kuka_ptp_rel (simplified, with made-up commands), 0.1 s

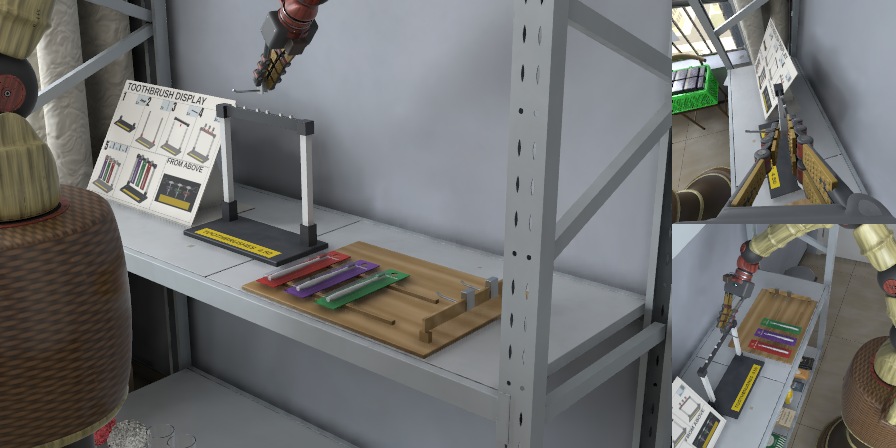R joints -2 24 10 98 -125 -59 -121, 627 219 357, 2 70 -71, 100 -3 0, 12. Torso joints 255. Base. Camera -355 -1475 707, 53 78 -32, 82 -57 -2

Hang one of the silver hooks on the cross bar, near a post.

PTP_REL {A1 -2.11, A2 1.72, A3 -0.51, A4 -2.41, A5 -1.10, A6 -1.40, A7 0.48}
GRIP(0.0)
